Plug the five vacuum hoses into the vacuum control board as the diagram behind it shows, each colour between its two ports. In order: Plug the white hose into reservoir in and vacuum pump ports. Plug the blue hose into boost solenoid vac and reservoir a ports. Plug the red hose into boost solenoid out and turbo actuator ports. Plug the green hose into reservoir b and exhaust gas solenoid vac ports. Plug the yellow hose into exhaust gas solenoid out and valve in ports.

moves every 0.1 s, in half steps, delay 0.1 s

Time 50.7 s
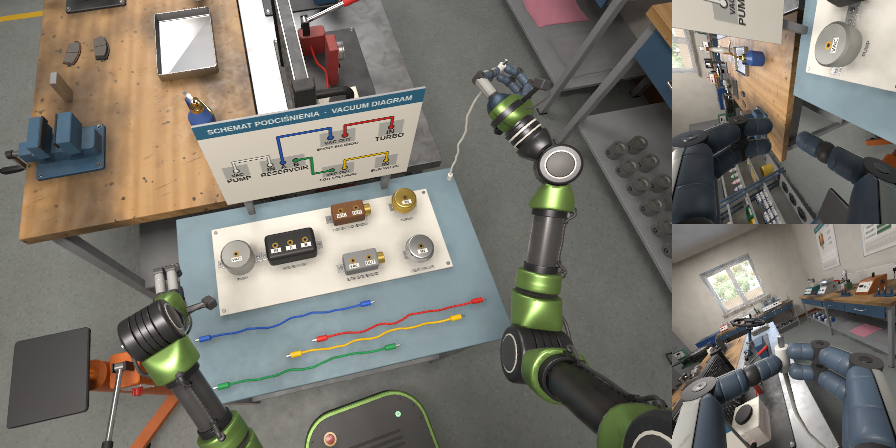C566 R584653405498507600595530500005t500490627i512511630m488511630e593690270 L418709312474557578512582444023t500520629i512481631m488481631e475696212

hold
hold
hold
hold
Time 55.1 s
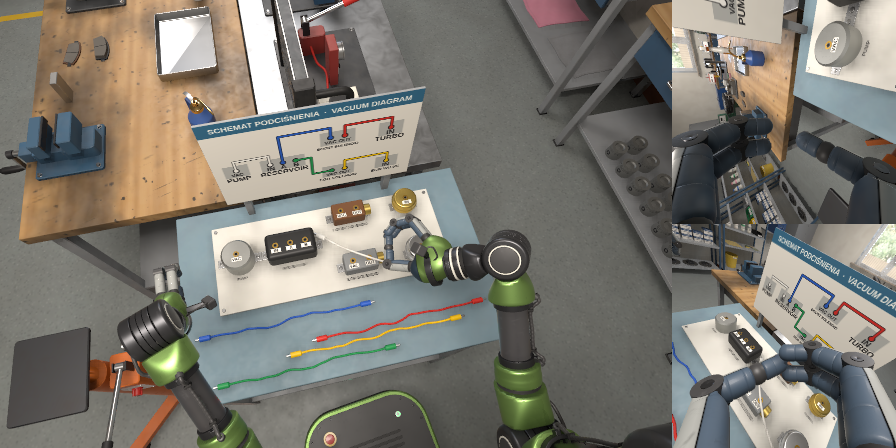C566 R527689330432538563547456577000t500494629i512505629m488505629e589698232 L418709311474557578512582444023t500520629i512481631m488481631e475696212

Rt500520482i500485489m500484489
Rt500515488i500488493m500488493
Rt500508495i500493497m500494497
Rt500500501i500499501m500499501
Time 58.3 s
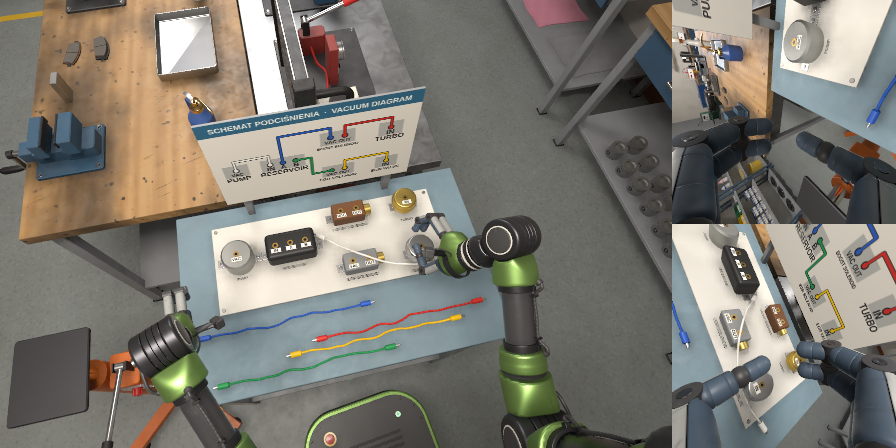C566 R549709337450563559512438577025t500478629i512520631m488520631e588690236 L422718299473566570516575435023t500520629i512481631m488481631e480690203

R593604526498492448500t500501501i500499500m500499500 L516566449480496495500
R593604526491492448500t500501500 L516568449478496494500
R593604526485490450500 L516568449478496494500
R595604527477492452500 L515570451476496493500
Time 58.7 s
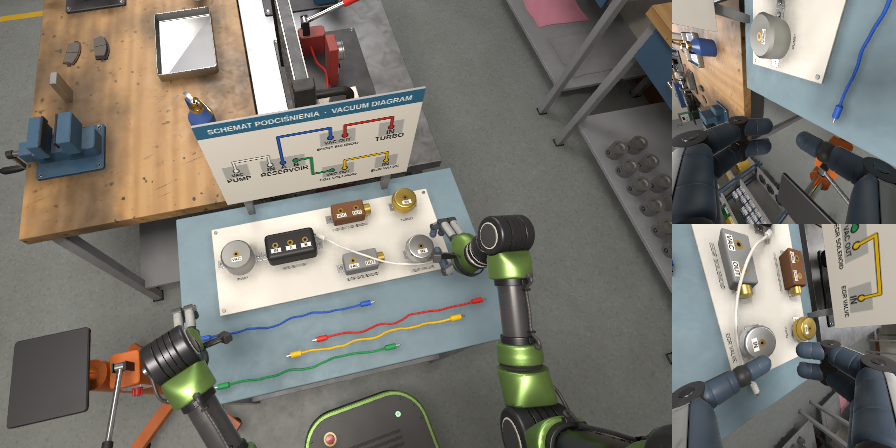C566 R564727341467576556491439578024t500479630i512520631m488520631e588690238 L424729291474574562520567428023t500520629i512481631m488481631e483690200

R593606526470492452500 L515570451476496493500
R591606527462494455500 L515572451474496492500
R586602527458496457500 L514570452474496492500
R577592526458498464500 L513564457476496493500
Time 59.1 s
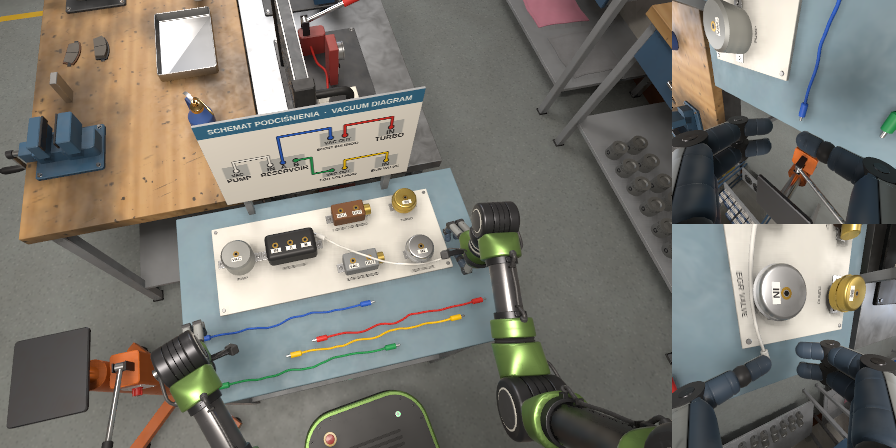C566 R579745345485590540473457586024t500479630i512520631m488519631e588689250 L426741283476583551524556420023t500520629i512481631m488481631e484690198

R566578522461500471500 L511556465481496493500
R550558513471502478500 L509542473484498495500
R535540507481502485500 L508530479489498496500
R520522502 L504516486
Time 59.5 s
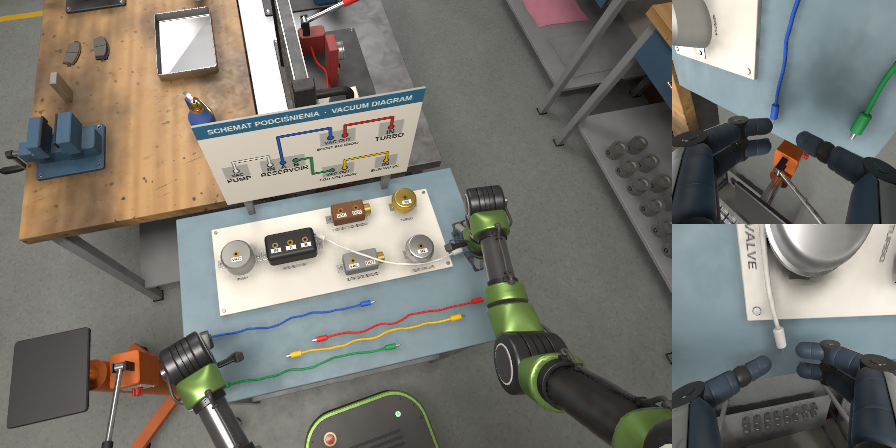C566 R590757348500598521468480593024t500479630i512520631m488519631e587684267 L428750278478589541527546415023t500520629i512481631m488481631e484690198

R510510499496500495500
hold
hold
hold
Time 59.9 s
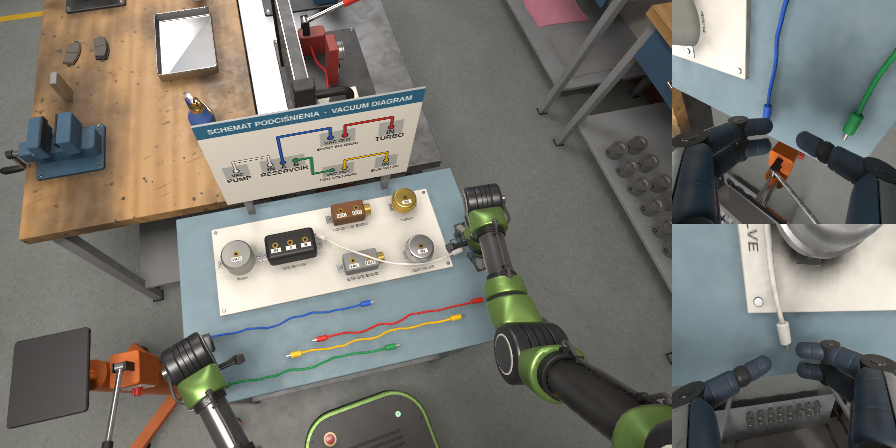C566 R592760349503598518468484593024t500479630i512520631m488519631e587682271 L428752277478590539528544415023t500520629i512481631m488481631e484690198

hold
hold
hold
L500500500
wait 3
R498500499499500502500
R487514499497500510500
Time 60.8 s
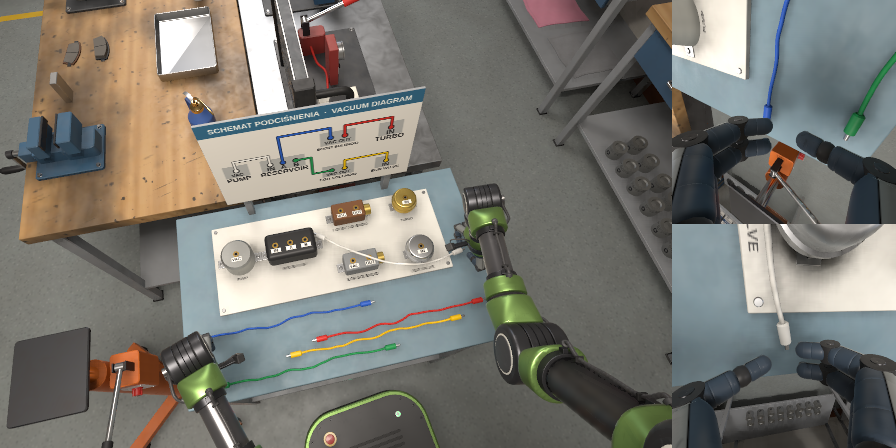C566 R592760349503598518468484593024t500479630i512520631m488519631e587682271 L428752277478590539528544414023t500520629i512481631m488481631e484690199

R472528500493498519500 L501498498
R470538499492498521500
R478536501493498519500
R489530498495500513500
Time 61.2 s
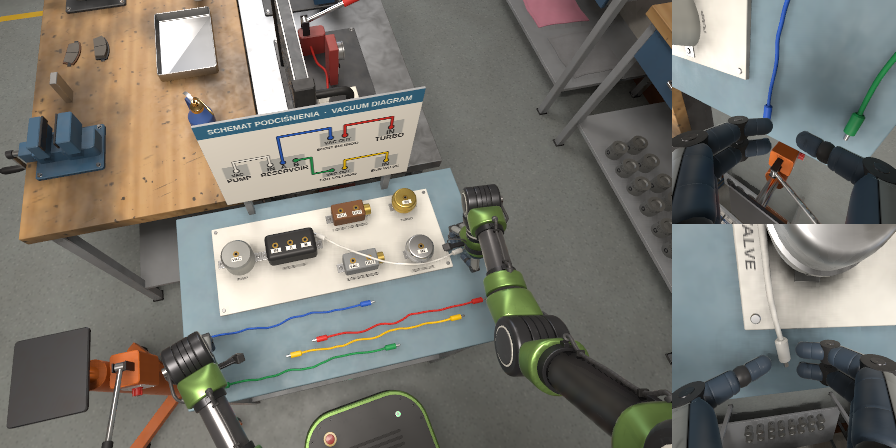C566 R588764349494599514468484594024t500479630i512520631m488519631e588681274 L428752277478590539528544415023t500520629i512481631m488481631e484690199

R497520498
R498512496500500504500
R499504497
hold
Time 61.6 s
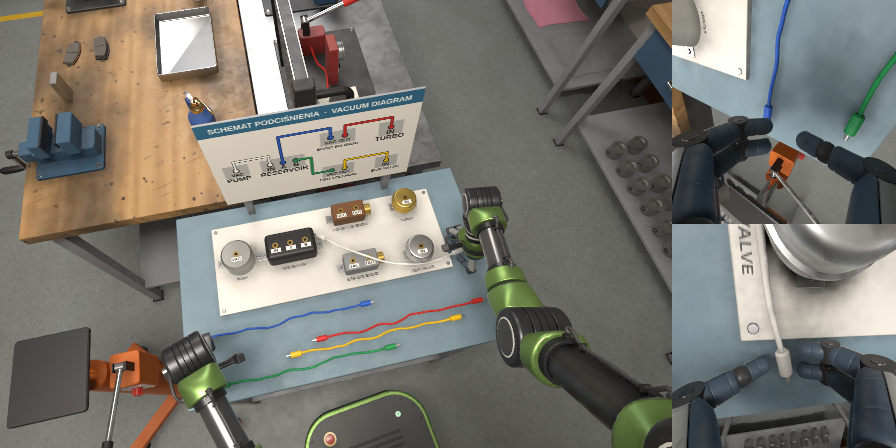C566 R587767349490599513469485594023t500480629i512520631m488519631e588679277 L429752277478590539528544414023t500520629i512481631m488481631e484690199

hold
hold
Rt500503501i500495500m500495500
R497500498t500504501
Rt500504501i500495500m500494500
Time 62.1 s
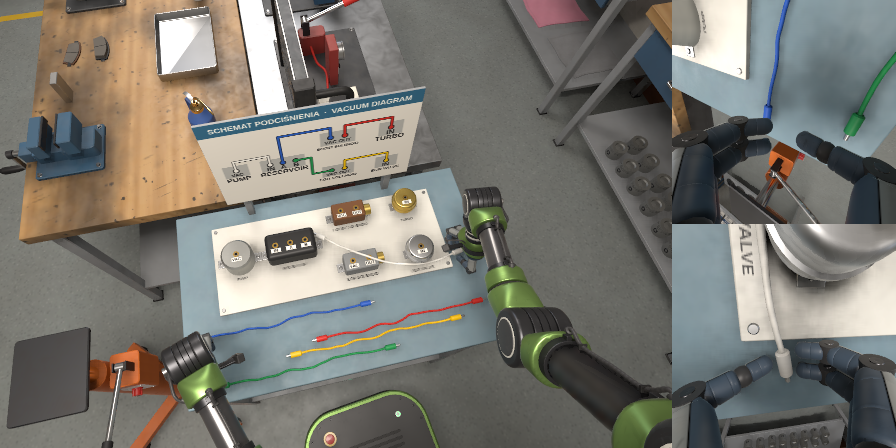C566 R587768349489599513469484594019t500482629i512517631m488517631e588679277 L428752277478590539528544415023t500520629i512481631m488481631e484690199

Rt500504501i500494500m500494500
R499500497t500504501i500495500m500494500
Rt500499500i500494499m500499499
Rt500504497i500496497m500496497
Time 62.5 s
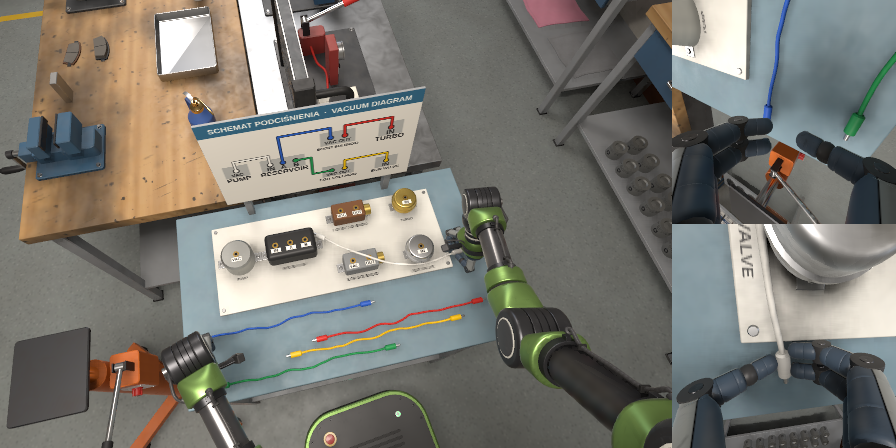C566 R587767349489599513469484594010t500486630i512512632m488513632e588679277 L428752277478590539528544415023t500520629i512481631m488481631e484690199

Rt500514490i500490493m500489492
Rt500521484i500485490m500483490
Rt500517489i500487493m500487493
Rt500514491i500488493
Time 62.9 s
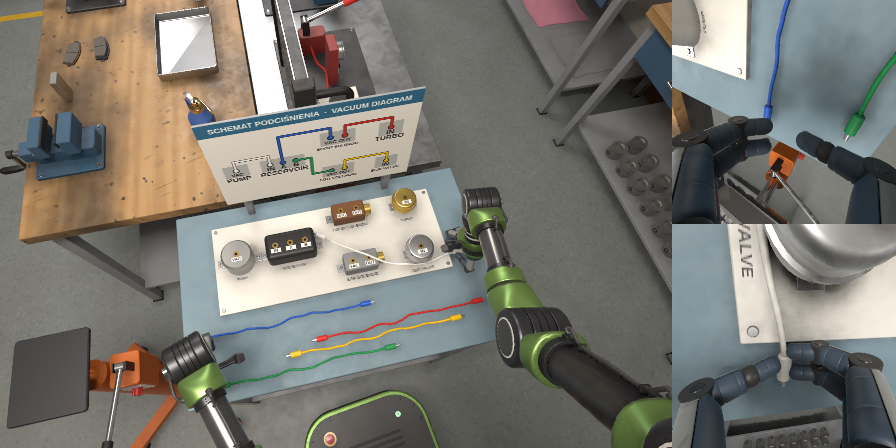C566 R587768349489599513469484594005t500489626i512511630m488511630e588679277 L428752277478590539528544414023t500520629i512481631m488481631e484690199

Ri500488493m500487493
Rt500513492i500486492m500485492
Ri500487492m500486492
Rt500512493
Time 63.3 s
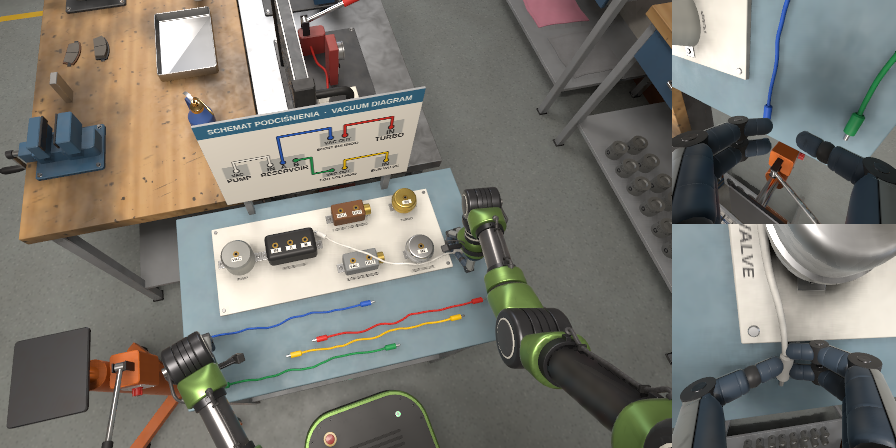C566 R587768349489599513469484594003t500491625i512510630m488511630e588679277 L428752277478590539528544415023t500520629i512481631m488481631e484690199

Rt500512492
hold
Rt500513491i500486491m500485491
hold
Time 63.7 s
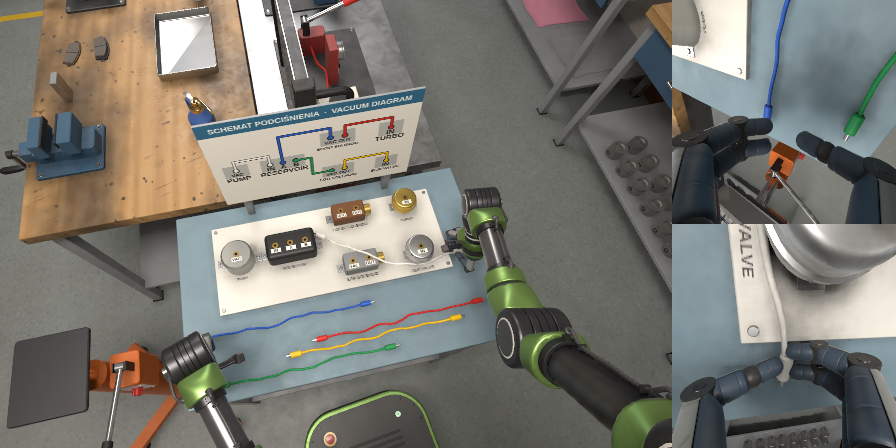C566 R587768349489599513469484594003t500491625i512510630m488511630e588679277 L428752277478590539528544414023t500520629i512481631m488481631e484690199

hold
Rt500513492i500487492m500486492
Rm500485492
Rt500514491i500487491m500485491
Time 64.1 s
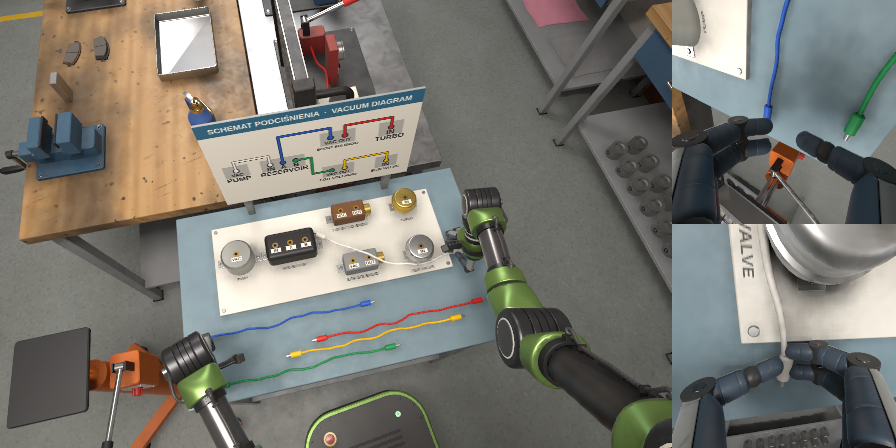C566 R587768349489599513469484594003t500491625i512510630m488511630e588679277 L428752277478590539528544415023t500520629i512481631m488481631e484690199

Ri500486491m500484491
Ri500487491m500485491
hold
Rt500512493i500488492m500486492
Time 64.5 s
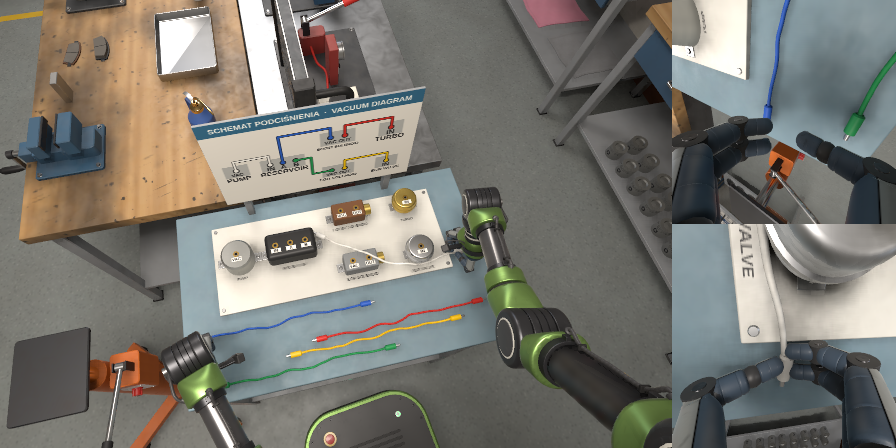C566 R587768349489599513469484594002t500491625i512509630m488511630e588679277 L428752277478590539528544415023t500520629i512481631m488481631e484690199

hold
Rt500513491i500487491m500485491
Rt500515489i500485490m500483490
Rt500512492i500488492m500486492
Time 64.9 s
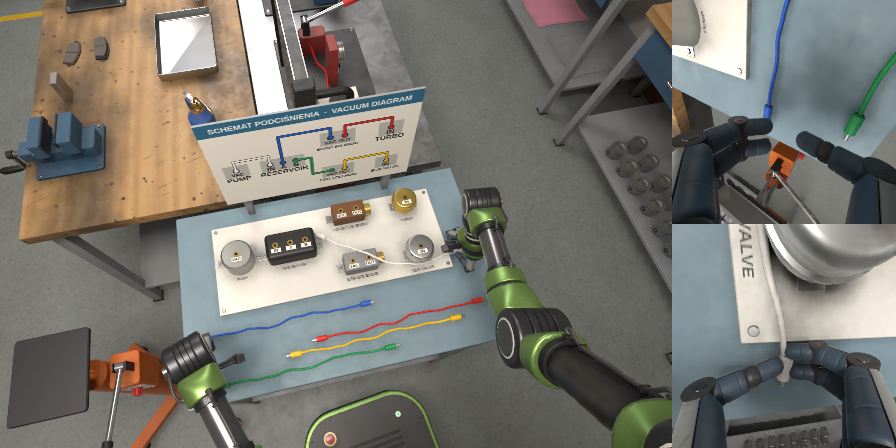C566 R587768349489599513469484594002t500491625i512509630m488511630e588679277 L428752277478590539528544415023t500520629i512481631m488481631e484690199

Rt500512493
Rt500513492i500487492m500485492
Rm500485491
Rt500506497i500494495m500492495
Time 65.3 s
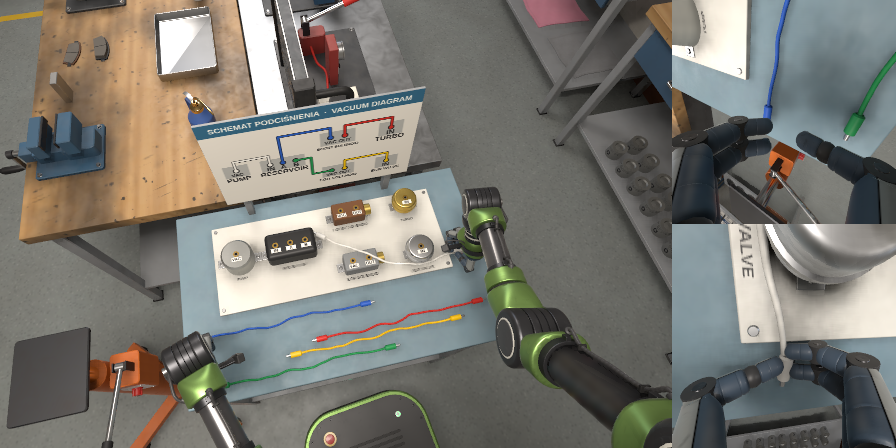C566 R587768349489599513469484594002t500491625i512509630m488511630e588679277 L428752277478590539528544414023t500520629i512481631m488481631e484690199

Rt500496502i500504499m500501499
Rt500491504i500508500m500506500
Rt500490504i500508500m500507500
R501500498t500491504i500506501m500506501
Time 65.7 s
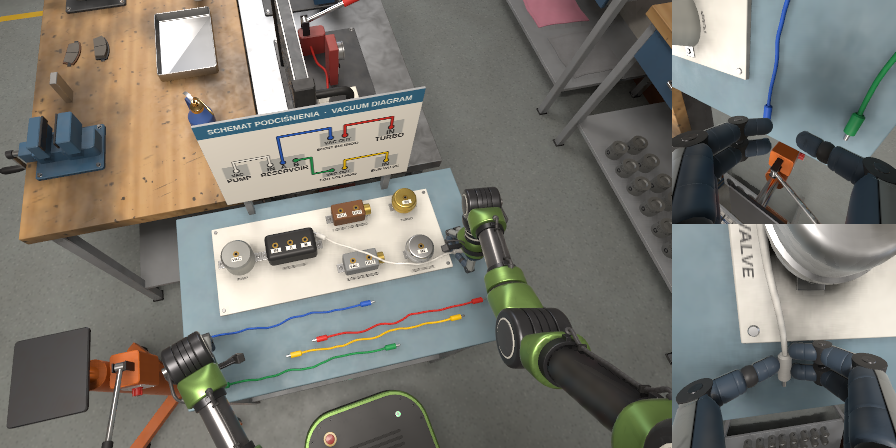C566 R587768349489599513469484594012t500485628i512514630m488514630e588679277 L428752277478590539528544415023t500520629i512481631m488481631e484690199

Rt500495502i500502501m500503501
Rm500501500
Rm500499500
R502496497
hold
R505494499
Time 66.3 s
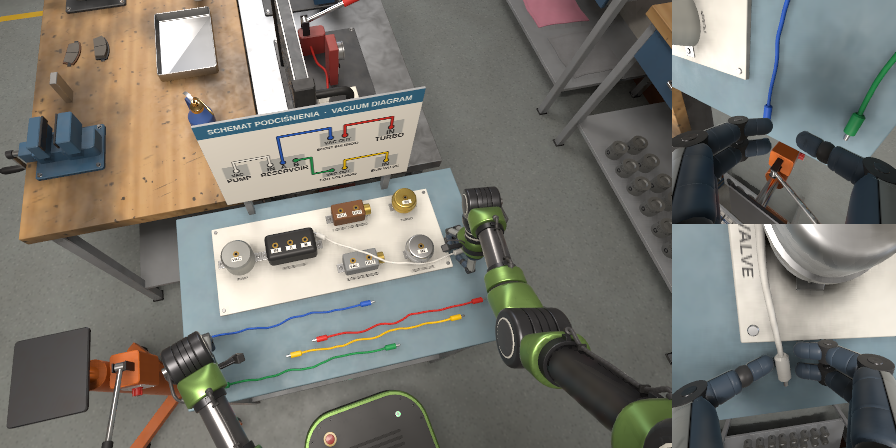C566 R587767349489599513469484594020t500481629i512518631m488518631e588679277 L428752277478590539528544415023t500520629i512481631m488481631e484690199

R507496500
R507500500
R504504498t500501500
R501504498t500502500
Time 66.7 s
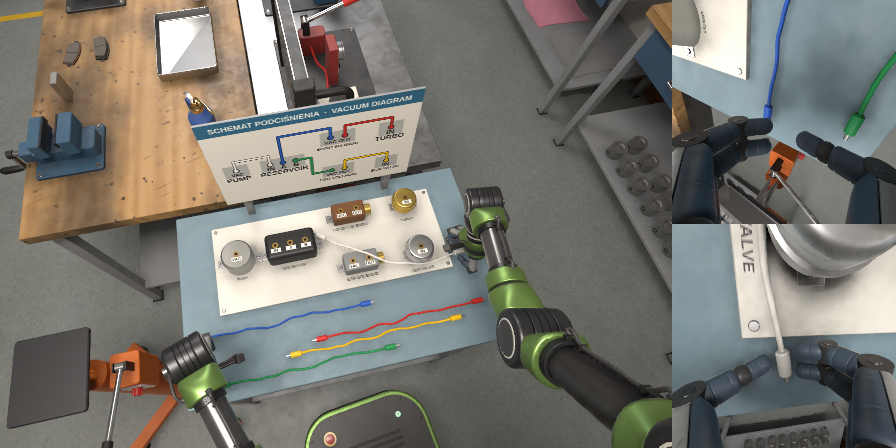C566 R588767349489599513469484594021t500479630i512518631m488517631e588679277 L428752277478590539528544414023t500520629i512481631m488481631e484690199

Rt500502500
Rt500501500
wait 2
Rt500505500i500494500m500495500
hold
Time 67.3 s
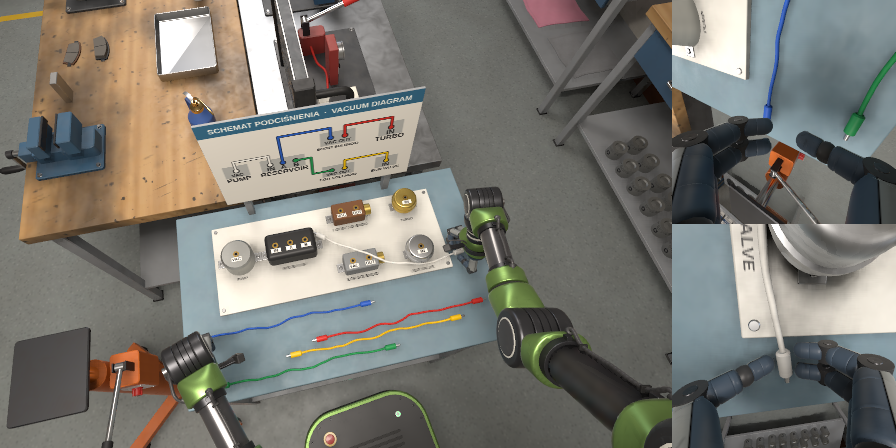C566 R588768349490599513469484594019t500482629i512518631m488517631e588679277 L428752277478590539528544414023t500520629i512481631m488481631e484690199

Ri500494500m500495500
Rt500500501i500494500
Rt500507496i500494496m500495497
Rt500516489i500488492m500488493
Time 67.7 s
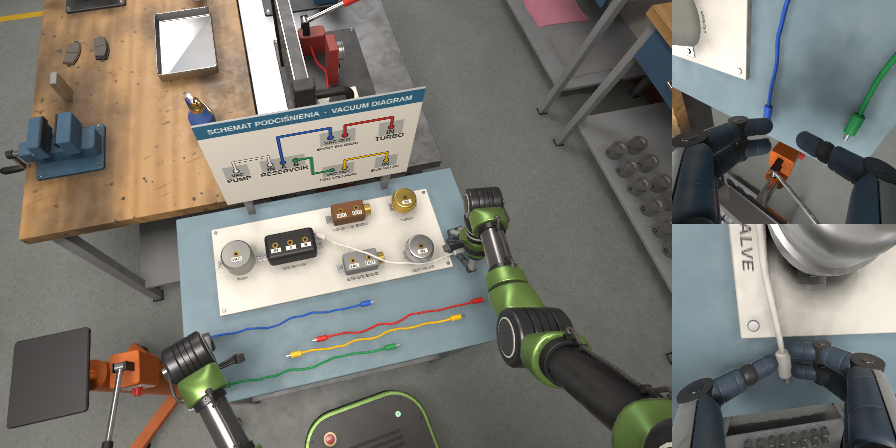C566 R588768349489599513469484594010t500486629i512512632m488513631e588679277 L428752277478590539528544414023t500520629i512481631m488481631e484690199

Rt500523480i500483487m500482488
Rt500521482
Rt500520484i500482488m500483489
Rt500515490i500484490m500484491
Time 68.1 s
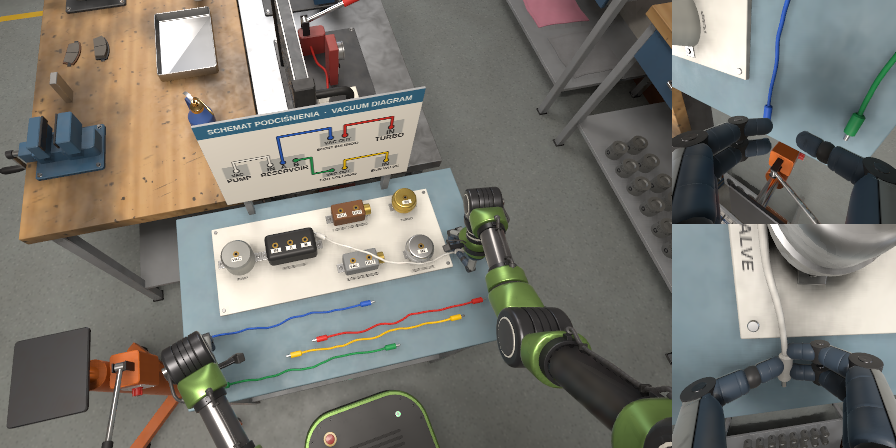C566 R588768349489599513469484594003t500491624i512511630m488512630e588679277 L428752277478590539528544414023t500520629i512481631m488481631e484690199

Rt500512493i500486492m500487493
Ri500487492
Rt500512493
hold
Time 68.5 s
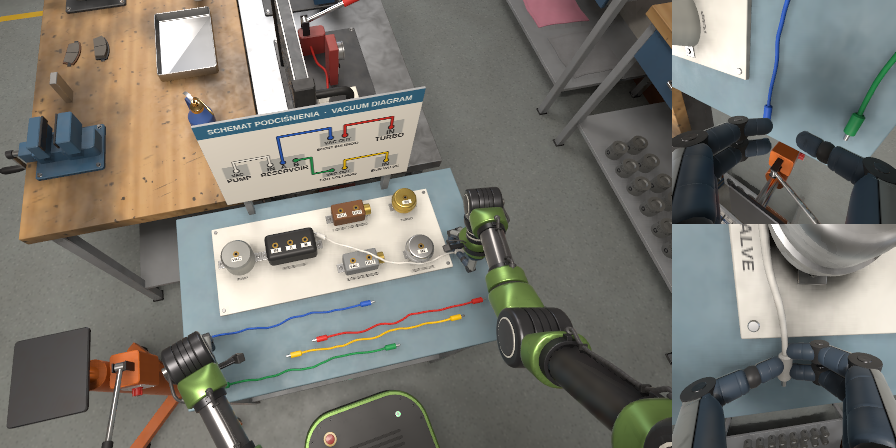C566 R588768349489599513469484594003t500491625i512511631m488512630e588679277 L428752277478590539528544414023t500520629i512481631m488481631e484690199

hold
hold
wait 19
R499480495509498496500
R495458488520494489500
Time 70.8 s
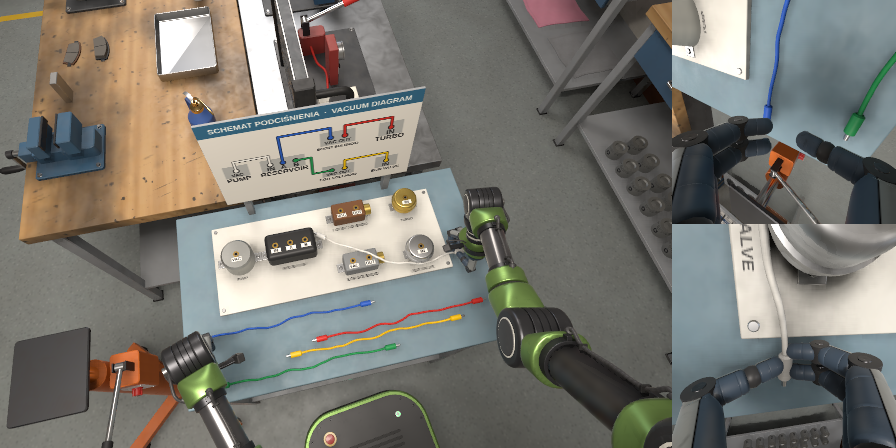C566 R588768349489599513469484594003t500491625i512511631m488512630e588679277 L428752277478590539528544414023t500520629i512481631m488481631e484690199

R490430481536490482500
R485408475548484477500t500513492i500486491m500486492
R479392472556482475500t500515490i500484490m500484491
R475382472562480476500t500517487i500483488m500483489
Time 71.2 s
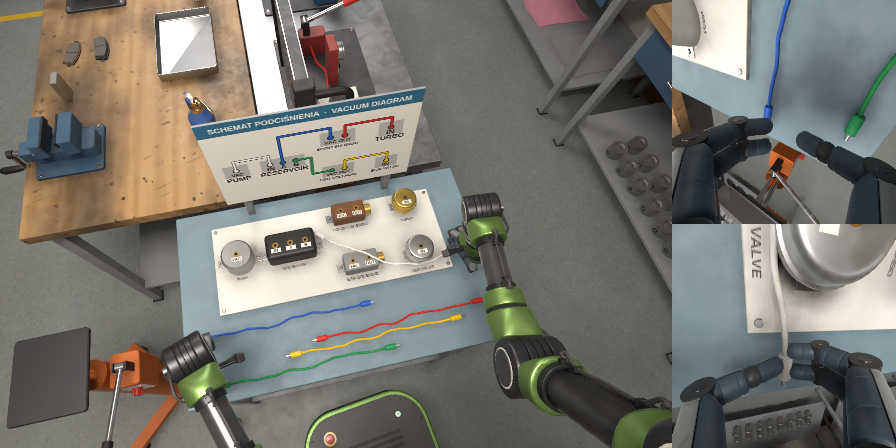C566 R587759347496596528463473589003t500491625i512511631m488512630e587685262 L429752277478590539528544414023t500520629i512481631m488481631e484690198

R471378474564480477500t500518487i500482488m500482489
R467376476568478479500
R463376481567478481500
R460376481567478484500
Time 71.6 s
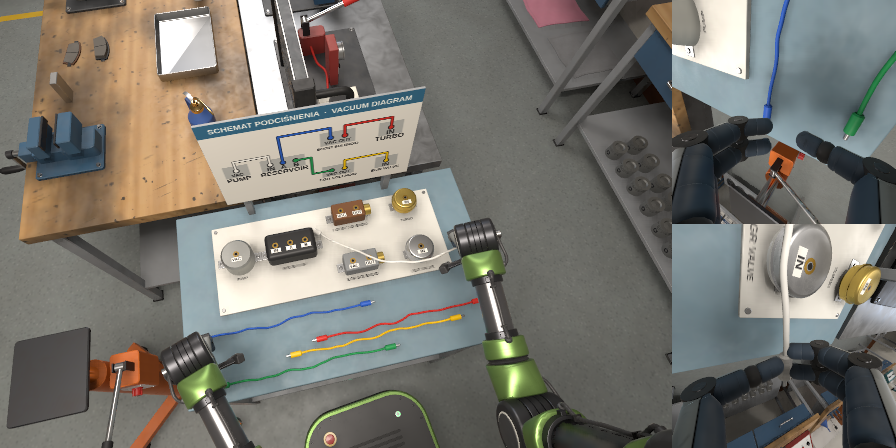C566 R582740344503581558449451571003t500491625i512511631m488512630e587690239 L428752277478590539528544415023t500520629i512481631m488481631e484690199

R454376483569476485500
R450378483568474486500
R443378483567470488500
R438378483565468487500
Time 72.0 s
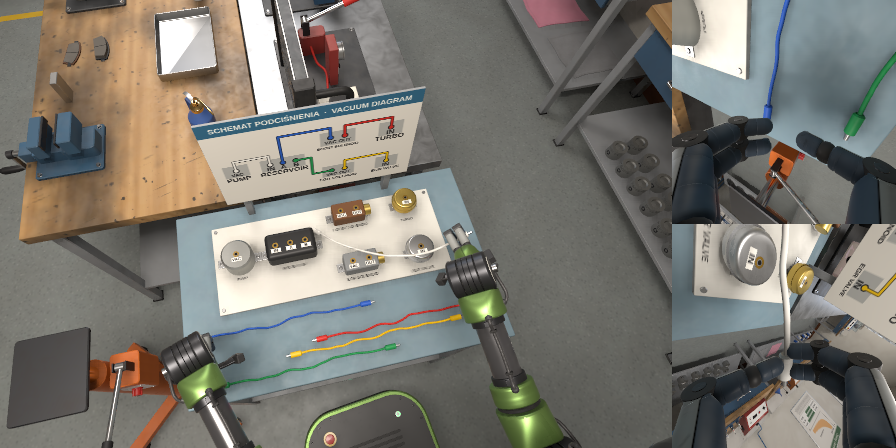C566 R575720342500555584436436542003t500491625i512511631m488512630e592689222 L428752277478590539528544415023t500520629i512481631m488481631e484690199

R434380482565464487500
R430380480564462486500
R424378479561458487500
R418376478557458485500
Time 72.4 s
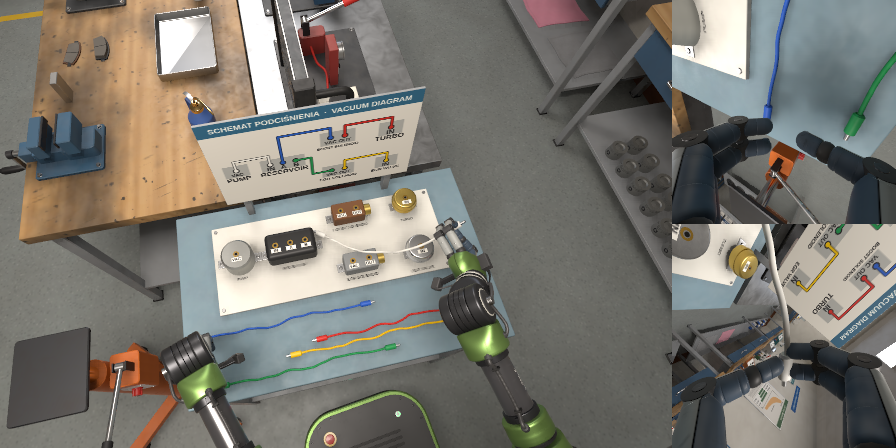C566 R565700340487523596427432506003t500491625i512511631m488512630e600687212 L428752277478590539528544415023t500520629i512481631m488481631e484690199

R411376478554458483500
R404378479550458481500
R400380481546460480500
R396384484541462477500
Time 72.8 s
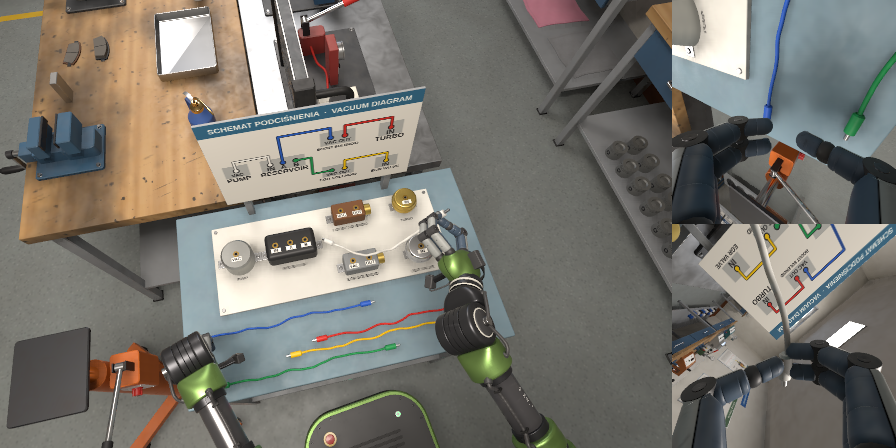C566 R550680337465497594424443470003t500491625i512511631m488512630e605686210 L428752277478590539528544415023t500520629i512481631m488481631e484690199

R392386486536464477500
R387392488532466477500t500515489i500484489m500484490
R381400486528468479500t500512493i500487492m500487493
R373410484527468481500
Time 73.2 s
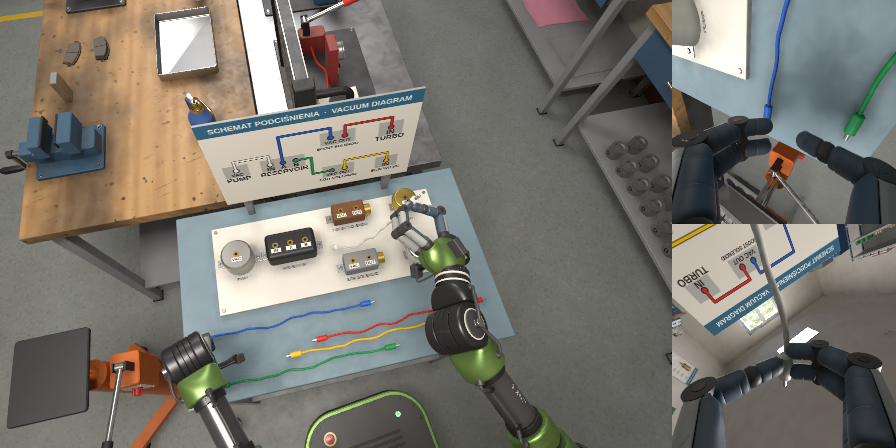C566 R533662335446484583426462444003t500491625i512511631m488512630e603687216 L428752277478590539528544415023t500520629i512481631m488481631e484690199

R366428476523468484500t500514490i500485490m500485491
R362446464521468487500t500517488i500483488m500483489
R365462442518470489500i500483489m500483490
R370472422517472491500
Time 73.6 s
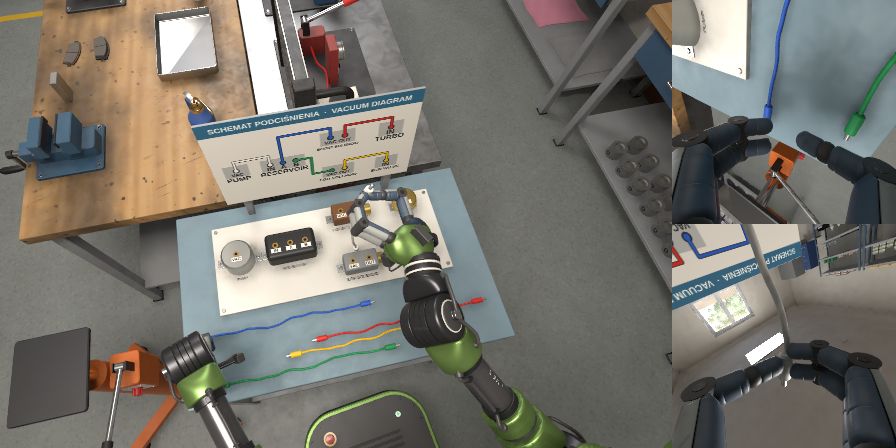C566 R511649332431480570434477428003t500491625i512511631m488512630e596689226 L428752277478590539528544414023t500520629i512481631m488481631e484690199

R377482405513474494500t500518486i500481487m500481488
R382486397512476495500
R383494395508480498500
R383498395507482500500
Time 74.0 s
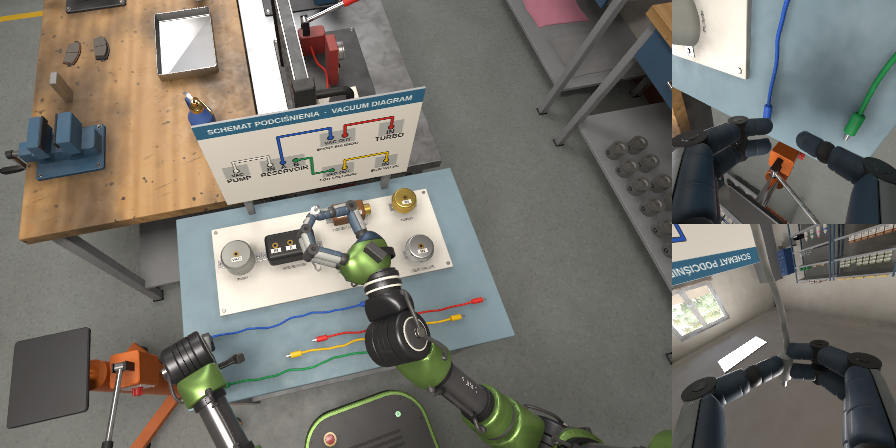C566 R490645318421478557444486418003t500491625i512511631m488512630e592690231 L428752277478590539528544415023t500520629i512481631m488481631e484690199

R383508395506482501500
R386516397506484501500
R400522405504486500500
R420522419503490502500
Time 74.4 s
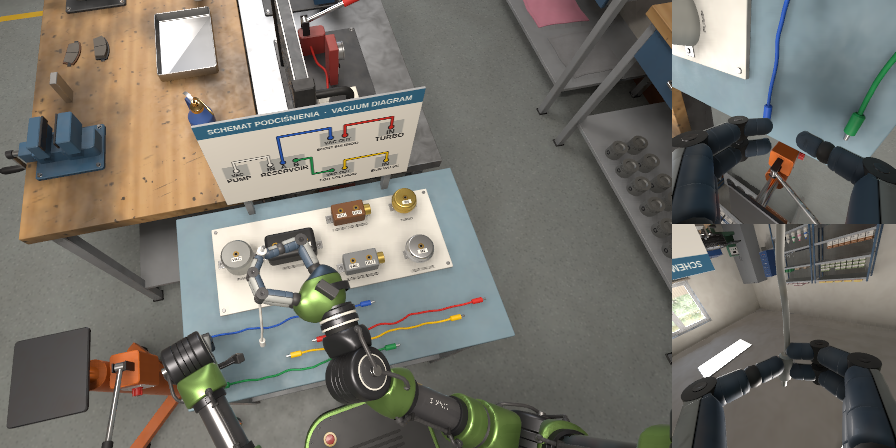C566 R470646302416476549452489413003t500491625i512511631m488512630e585690234 L428752277478590539528544414023t500520629i512481631m488481631e484690199

R439518437502492501500
R457514454t500517488i500482488m500482489
R477508473t500514491i500485490m500485491
Rt500513492i500486491m500486492
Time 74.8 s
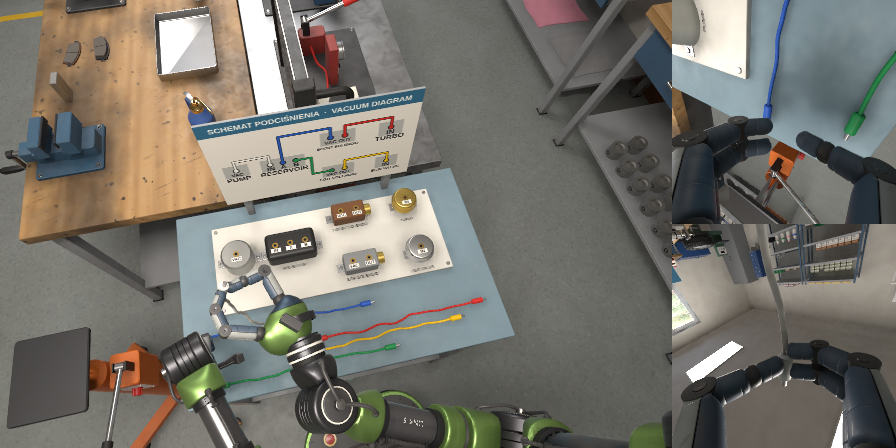C566 R458649290414475545456490411003t500491625i512511631m488512630e579690235 L428752277478590539528544415023t500520629i512481631m488481631e484690199

hold
hold
hold
hold
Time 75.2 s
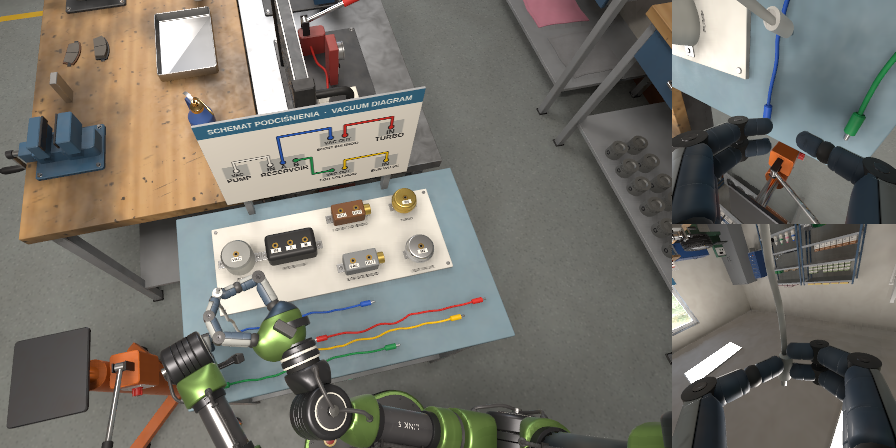C566 R457650289414475544457490410003t500491626i512511631m488512630e578689235 L428752277479590539528544415023t500520629i512481631m488481631e484690199

hold
R505498499
hold
hold
